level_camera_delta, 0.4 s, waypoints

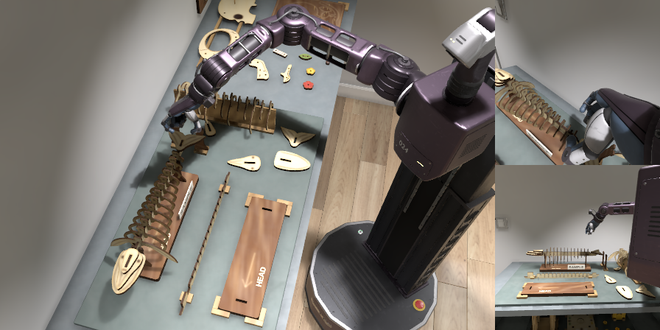R -173 1013 828, 1 93 -36, -100 4 9, 28, tips 13 11 90, 13 67 92, 5 37 63, -8 34 55, -18 33 50. Base. Camera 1289, 0 81 58, 100 0 0

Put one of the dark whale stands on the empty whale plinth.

R479545660516520502501t500500500i500500500m500500500r500501500l500500500 B500500500
